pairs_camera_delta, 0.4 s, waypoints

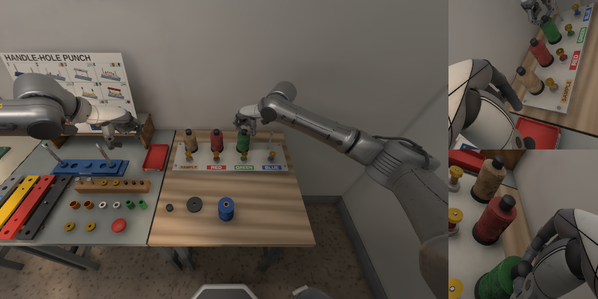R 84 -69 780, 0 66 75, -82 -43 38, 8, tips 17 34 120, 18 66 122, 7 49 67, -11 47 60. L -301 -24 594, 0 67 74, -71 53 -47, 24, tips 15 -23 122, 17 -79 124, 7 -47 80, -11 -43 71. Base. Head 0 48. Camera 649, 0 -67 -74

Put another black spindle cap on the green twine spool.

R: position x=-1 y=-2 z=-2 rotation rx=-0.3 ry=+0.0 rz=+0.0 grip=-8 thumb thumb_x=+2 thumb_y=+26 thumb_z=-9 index index_x=+5 index_y=-22 index_z=-12 middle middle_x=+0 middle_y=+0 middle_z=+0 ring ring_x=+0 ring_y=+0 ring_z=+0 | L: position x=+0 y=-1 z=+1 grip=+1 thumb thumb_x=+0 thumb_y=+1 thumb_z=+0 index index_x=+0 index_y=+0 index_z=+0 middle middle_x=+0 middle_y=+0 middle_z=+0 ring ring_x=+0 ring_y=+0 ring_z=+0 | base forward=+0 left=+0 turn_left=+0.0
